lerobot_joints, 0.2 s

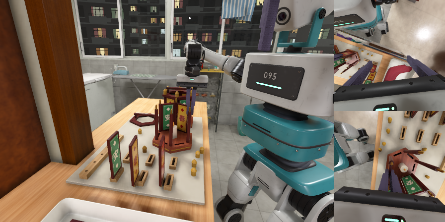R joints 127 58 -112 131 -69 86 6, 325 -222 177, 0 -1 -100, 89 -45 1, 7. L joints 160 36 -116 90 -35 110 -129, 330 201 455, 0 0 -100, 0 100 0, 128. Torso joints 365. Base. Camera 645 440 442, -28 -90 -34, -95 30 1
{"right_j1.pos": 126.7, "right_j2.pos": 57.7, "right_j3.pos": -111.6, "right_j4.pos": 131.2, "right_j5.pos": -69.4, "right_j6.pos": 85.8, "right_j7.pos": 5.7, "right_grip.pos": 6, "left_j1.pos": 160.4, "left_j2.pos": 35.6, "left_j3.pos": -116.2, "left_j4.pos": 89.7, "left_j5.pos": -35.4, "left_j6.pos": 110.2, "left_j7.pos": -129.2, "left_grip.pos": 100, "t1.pos": 365.4, "forward.pos": 0.0, "left.pos": 0.0, "turn_left.pos": 0.0}

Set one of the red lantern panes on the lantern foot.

{"right_j1.pos": 126.6, "right_j2.pos": 57.7, "right_j3.pos": -111.7, "right_j4.pos": 131.3, "right_j5.pos": -69.5, "right_j6.pos": 85.7, "right_j7.pos": 5.8, "right_grip.pos": 19, "left_j1.pos": 160.3, "left_j2.pos": 35.6, "left_j3.pos": -116.2, "left_j4.pos": 89.7, "left_j5.pos": -35.4, "left_j6.pos": 110.2, "left_j7.pos": -129.2, "left_grip.pos": 100, "t1.pos": 365.2, "forward.pos": 0.1, "left.pos": 0.0, "turn_left.pos": 0.0}
